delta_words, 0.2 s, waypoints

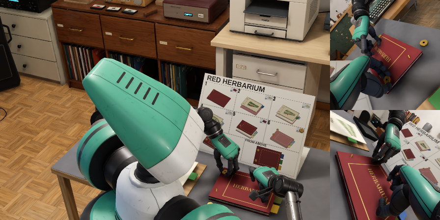R 239 1104 1121, -10 94 33, -28 -34 90, 30, tips 16 16 107, 16 78 108, 6 44 74, -10 40 66, -21 39 60. L 142 1097 1212, -1 100 0, -73 -1 68, 13, tips 15 -32 124, 25 -60 125, 7 -61 125, -9 -40 59, -21 -40 54. Base. Camera 1131, -4 56 83, 100 7 0

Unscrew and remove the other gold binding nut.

R down 6 near 1 tipaway 0 open 1t500499499i500500500m500501501r500500500l500500499 L near 1 ccw 24 close 13t502482494i498509497m499509496r500499499l500500499 B500500500
